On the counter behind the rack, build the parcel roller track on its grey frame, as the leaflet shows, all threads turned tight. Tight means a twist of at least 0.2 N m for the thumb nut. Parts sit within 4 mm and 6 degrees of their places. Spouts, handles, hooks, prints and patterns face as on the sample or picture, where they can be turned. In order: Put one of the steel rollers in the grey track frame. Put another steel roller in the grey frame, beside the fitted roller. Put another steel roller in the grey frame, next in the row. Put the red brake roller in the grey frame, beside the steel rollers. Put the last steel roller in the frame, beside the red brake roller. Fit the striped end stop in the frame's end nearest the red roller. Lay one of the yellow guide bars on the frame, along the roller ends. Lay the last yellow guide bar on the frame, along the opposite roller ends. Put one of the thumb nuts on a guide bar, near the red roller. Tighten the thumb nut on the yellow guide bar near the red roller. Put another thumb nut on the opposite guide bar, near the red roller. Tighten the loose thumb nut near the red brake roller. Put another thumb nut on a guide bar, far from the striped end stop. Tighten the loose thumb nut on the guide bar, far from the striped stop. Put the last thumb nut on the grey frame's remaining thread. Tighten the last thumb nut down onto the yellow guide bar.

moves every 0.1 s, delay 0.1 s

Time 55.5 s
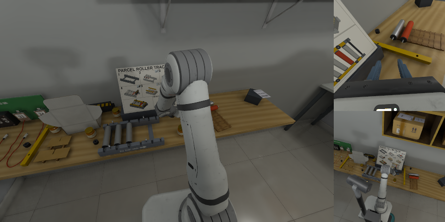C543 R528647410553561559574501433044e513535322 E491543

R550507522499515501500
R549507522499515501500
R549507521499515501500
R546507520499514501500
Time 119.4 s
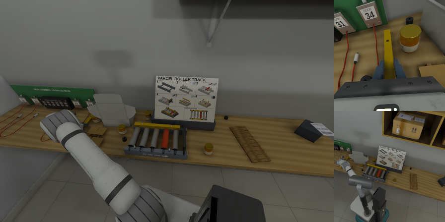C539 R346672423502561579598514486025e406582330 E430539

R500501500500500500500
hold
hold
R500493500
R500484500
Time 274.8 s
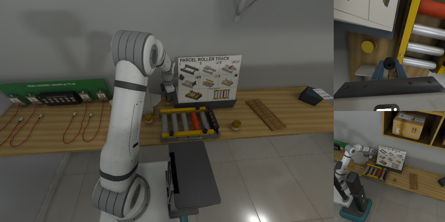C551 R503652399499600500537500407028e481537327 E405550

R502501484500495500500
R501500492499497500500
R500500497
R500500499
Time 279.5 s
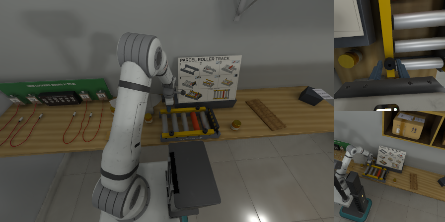C551 R505667390500600500518500402037e484540329 E405550

R500499500500479500500
hold
hold
hold
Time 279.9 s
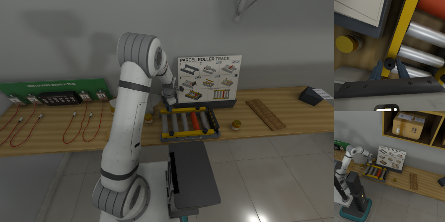C551 R504667390500600500546500411037e484540329 E405550

R500500500500501500487
hold
R500500500500500500500
hold
R500500501500512500500
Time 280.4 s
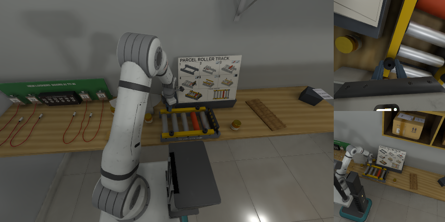C551 R504667390500600500545500411029e484540329 E405550

R500500501500535500495
R500500500500550500500
R500500500500555500500
R500501500500556500500
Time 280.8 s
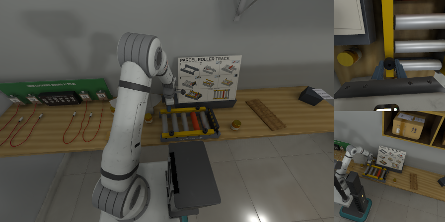C551 R505667390500600500503500400028e484540329 E405550

R500501500500555500500
R500501500500555500500
R500501500500555500500
R500501500501555500500
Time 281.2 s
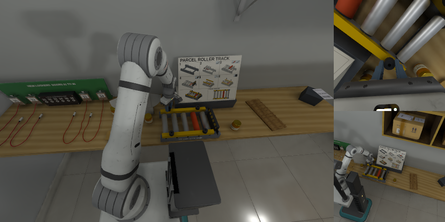C551 R505667390500600499428500431028e484540329 E405550

R500501500501556500500
R500501500500543500500
R499501500500521500500
hold
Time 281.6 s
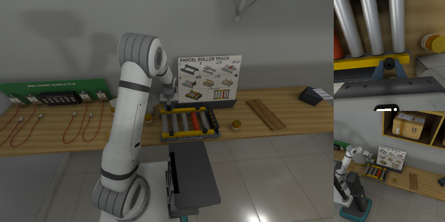C551 R505667390500600499400500500028e484540329 E405550

hold
R499501500500499500510
R499501500500499500509
hold
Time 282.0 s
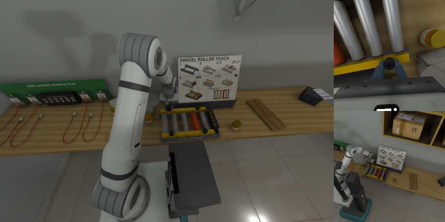C551 R505667390500600499400500505028e484540329 E405550

R500500500
R500499500500496500500
R500499500500477500500
R500500500500456500500
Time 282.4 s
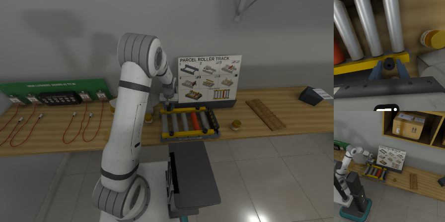C551 R504667390500600499400500503037e484540329 E405550

R500500500500447500500
R500500500500445500500
R500499500500445500500
R500499500500445500500
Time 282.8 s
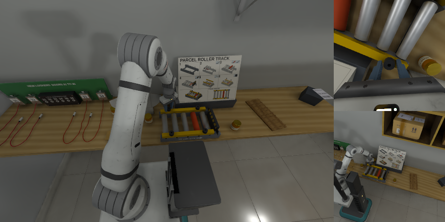C551 R504667390500600499424499435037e484540329 E405550

R500500500500444500500
R500500500500444500500
R500500500500445500500
R500500500500449500500
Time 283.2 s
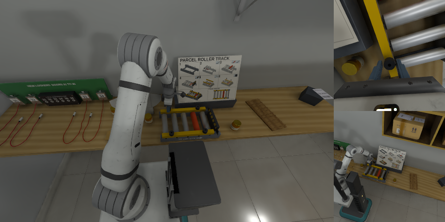C551 R504667390500600499498499400037e484540329 E405550

R500500500500468500500
hold
R500499500501498500500
hold
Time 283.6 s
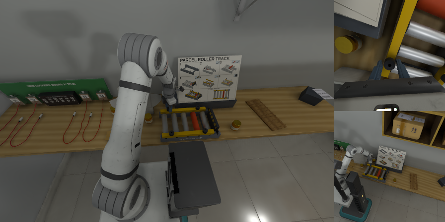C551 R505667390500600499545499411037e484540329 E405550

hold
R500501500500501500487
hold
hold
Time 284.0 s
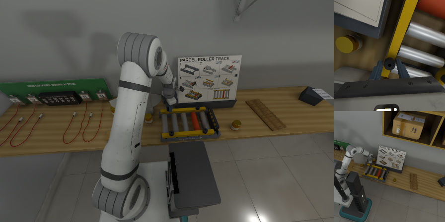C551 R505667390500600500545500411037e484540329 E405550

R499499500
R499499500500504500500
R499499500500523500500
R499499500500544500495
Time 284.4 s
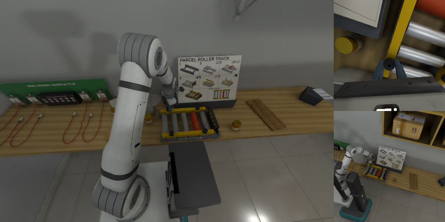C551 R505667390500600500543500410028e484540329 E405550

R499500500500553500500
R499500500500555500500
R499500500500556501500
R499500500500556501500
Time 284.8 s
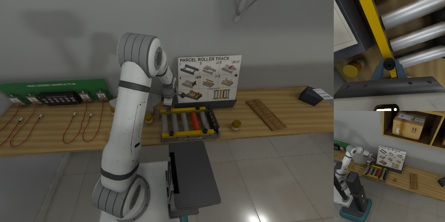C551 R505667390500600500472500404028e484540329 E405550

R499500501500556500500
R499500501500555501500
R499500501501555501500
R499500501500552500500
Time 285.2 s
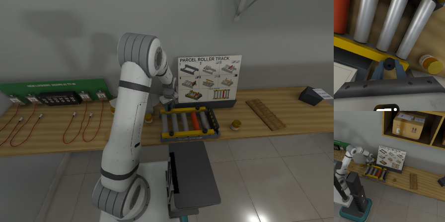C551 R505667390500600500410500457028e484540330 E405550

R499500501500532501500
R499500501501511500500
hold
hold
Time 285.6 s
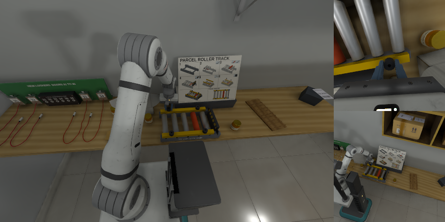C551 R505667390500600499400500505028e484540330 E405550

R499500501500500500510
R499500501501500501509
hold
hold
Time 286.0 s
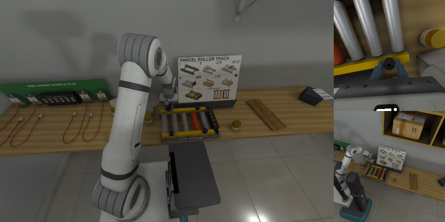C551 R504667390500600499400500506034e484540330 E405550

R501499500500496500500
R500500500500476499500
R500500500500456499500
R500500499500447500500
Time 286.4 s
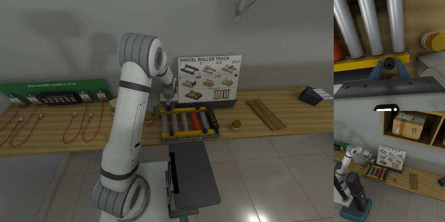C551 R505667390500600500400500490037e484540329 E405550

R500499500500445500500
R500499500500445500500
R500500500500445499500
R500500500500444499500
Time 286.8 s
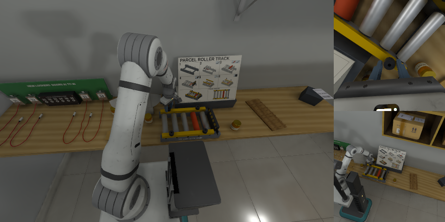C551 R504667390499600500439500421037e484540329 E405550

R499500500500444500500
R500500500500445500500
R500500500500449500500
R500500500500468500500
